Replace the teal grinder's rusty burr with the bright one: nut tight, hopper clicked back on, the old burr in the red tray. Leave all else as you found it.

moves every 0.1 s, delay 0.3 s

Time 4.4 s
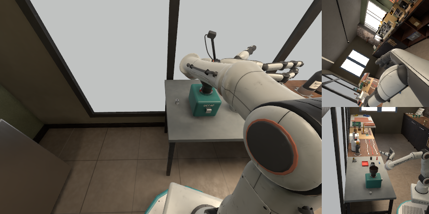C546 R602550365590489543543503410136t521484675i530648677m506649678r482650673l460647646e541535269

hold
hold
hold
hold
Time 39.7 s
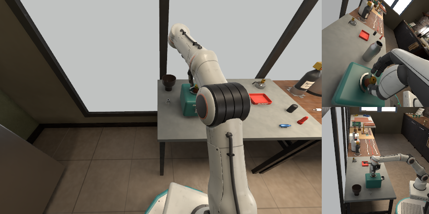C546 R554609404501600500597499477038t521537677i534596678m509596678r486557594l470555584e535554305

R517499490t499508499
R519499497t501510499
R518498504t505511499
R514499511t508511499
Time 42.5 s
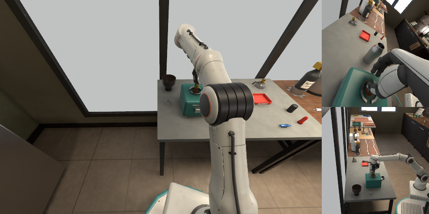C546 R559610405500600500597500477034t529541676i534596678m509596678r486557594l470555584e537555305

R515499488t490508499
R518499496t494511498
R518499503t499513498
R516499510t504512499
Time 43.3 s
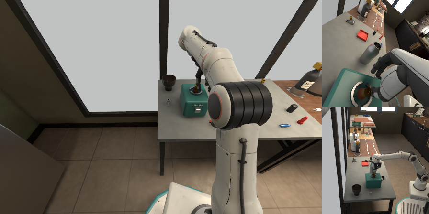C546 R565610400499600500597501477038t510537675i534596678m509596678r486557594l470555584e540550300

R479499507t500495501
R477498496
R478498488
R483495486500500499500t499499500
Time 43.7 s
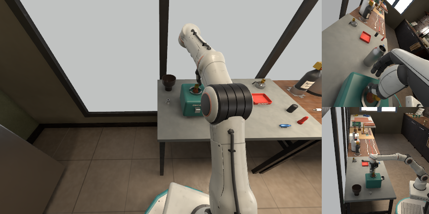C546 R564611408499600499597500477034t523541676i534596678m509596678r486557594l470555584e539558309

R488493487
R494495492500500499500
hold
hold
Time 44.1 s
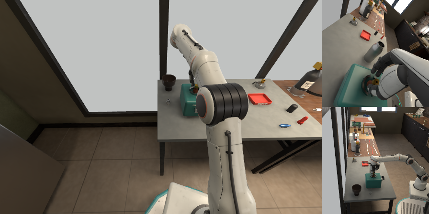C546 R555610405501600500597499477038t522537677i534596678m509596678r486557594l470555584e535556306

hold
R507501498500500501500
R512504495500500502500
R513503490
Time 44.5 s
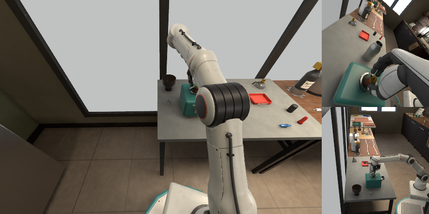C546 R553609404502600500597498477038t521537677i534596678m509596678r486557594l470555584e535555305

R511501485
R512500485
R515500488t499508499
R517500495t501510499
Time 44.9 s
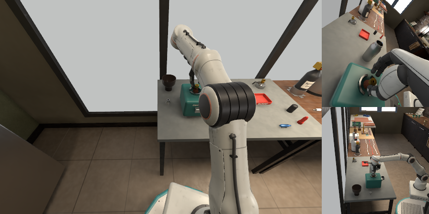C546 R556610402500600500597500477042t522533677i534596678m509596678r486557594l470555584e537552302

R517499501t503511499
R515499507t506510499
R511499511t508507499
R504500514t509502500
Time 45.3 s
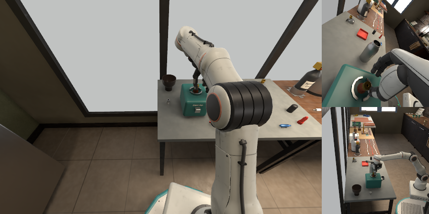C546 R561611398499600500597501477043t516532677i534596678m509596678r486557594l470555584e539548298

R499500515t507498501
R493500514t505495501
R488500513t501494501
R485499510t497495501
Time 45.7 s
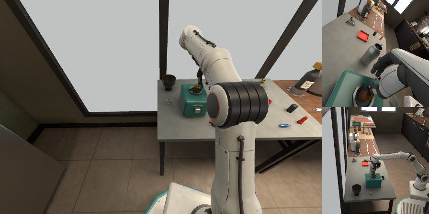C546 R565610402500600500597500477030t521545675i534596678m509596678r486557594l470555584e540551302

R483499506
R483499497t496498500
R485498489t498499500
R488494486
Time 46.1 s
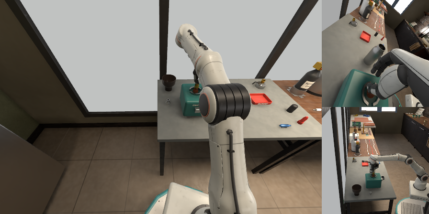C546 R561611408500600500597500477036t525539676i534596678m509596678r486557594l470555584e538558308

R491492488500500499500
R495495493
hold
hold
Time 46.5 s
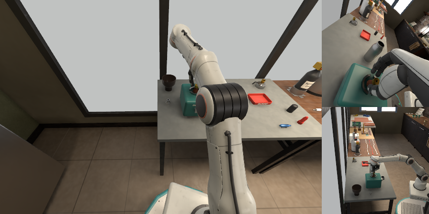C546 R554610405500600500597500477038t521537677i534596678m509596678r486557594l470555584e535555306

hold
R501498499t500504500i500497500m500497500
R501497499t500509500i500491500m500491500
R501497499t500513500i500487500m500487500
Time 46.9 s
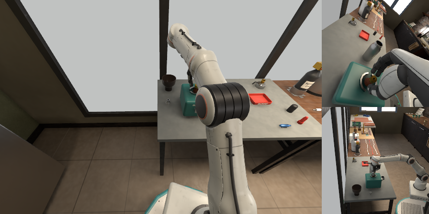C546 R553609404501600500597499477038t521537677i534596678m509596678r486557594l470555584e535555305

Rt500512500i500487500m500488500
Rt500503499i500498499m500498499
Rt501505498i499500499m500499498r500501497l501501498
Rt501510496i499499498m499497497r500500496l501501496
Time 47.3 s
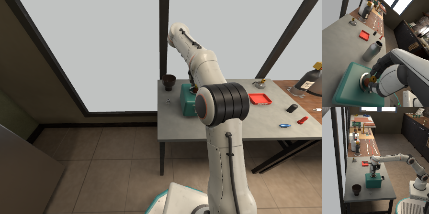C546 R553608404501600500597499477018t521546677i534586678m509586678r486557594l470555584e535555305

Ri499497499r500500496
Rt501510497i499495499m500495498r500500496l501501496
R502498498500498500500r500500496l501501497
R502498498500488500500r500500496l501501497
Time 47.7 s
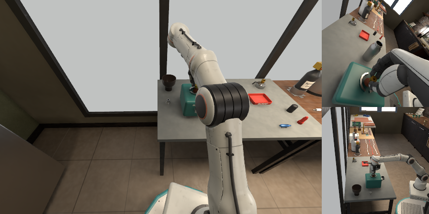C546 R553608404501600500597499477016t522548676i533585678m509585677r486557591l470556582e535555305

R502498498500476500500r500501496l500501497
R501498498501468500500r500501496l500500497
R501498498501465500500t499511497r499501496l500501497
R502498498501461501500
